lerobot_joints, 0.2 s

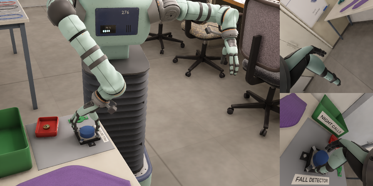R joints 113 25 -131 80 -96 91 -45, 513 -168 38, 0 0 -100, -17 -99 0, 64, tips 13 1 104, 17 78 106, 4 77 106. L joints -16 78 34 131 95 -85 56, 381 411 180, 0 0 -100, -100 0 0, 81, tips 13 10 103, 18 -89 104, 3 -89 105. Torso joints 224. Base. Camera 1423 -189 718, -84 20 -51, 21 98 4
{"right_j1.pos": 113.0, "right_j2.pos": 25.2, "right_j3.pos": -131.0, "right_j4.pos": 79.9, "right_j5.pos": -95.7, "right_j6.pos": 91.0, "right_j7.pos": -45.4, "right_grip.pos": 79, "right_thumb_x.pos": 13.3, "right_thumb_y.pos": 1.1, "right_thumb_z.pos": 104.3, "right_index_x.pos": 17.4, "right_index_y.pos": 77.7, "right_index_z.pos": 105.5, "right_middle_x.pos": 3.7, "right_middle_y.pos": 77.1, "right_middle_z.pos": 105.6, "left_j1.pos": -16.2, "left_j2.pos": 78.1, "left_j3.pos": 34.3, "left_j4.pos": 131.0, "left_j5.pos": 95.2, "left_j6.pos": -85.2, "left_j7.pos": 56.0, "left_grip.pos": 100, "left_thumb_x.pos": 12.7, "left_thumb_y.pos": 10.3, "left_thumb_z.pos": 103.3, "left_index_x.pos": 17.8, "left_index_y.pos": -89.0, "left_index_z.pos": 104.3, "left_middle_x.pos": 3.5, "left_middle_y.pos": -89.5, "left_middle_z.pos": 105.3, "t1.pos": 223.6, "forward.pos": 0.0, "left.pos": 0.0, "turn_left.pos": 0.0}

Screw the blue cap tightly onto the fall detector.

{"right_j1.pos": 115.6, "right_j2.pos": 28.5, "right_j3.pos": -131.4, "right_j4.pos": 92.9, "right_j5.pos": -110.6, "right_j6.pos": 81.0, "right_j7.pos": -49.2, "right_grip.pos": 79, "right_thumb_x.pos": 13.2, "right_thumb_y.pos": 1.2, "right_thumb_z.pos": 104.3, "right_index_x.pos": 17.3, "right_index_y.pos": 78.4, "right_index_z.pos": 105.4, "right_middle_x.pos": 3.7, "right_middle_y.pos": 77.3, "right_middle_z.pos": 105.6, "left_j1.pos": -16.2, "left_j2.pos": 78.1, "left_j3.pos": 34.3, "left_j4.pos": 131.0, "left_j5.pos": 95.2, "left_j6.pos": -85.2, "left_j7.pos": 56.1, "left_grip.pos": 100, "left_thumb_x.pos": 12.7, "left_thumb_y.pos": 10.3, "left_thumb_z.pos": 103.3, "left_index_x.pos": 17.8, "left_index_y.pos": -89.0, "left_index_z.pos": 104.3, "left_middle_x.pos": 3.5, "left_middle_y.pos": -89.5, "left_middle_z.pos": 105.3, "t1.pos": 223.4, "forward.pos": 0.0, "left.pos": 0.0, "turn_left.pos": 0.0}
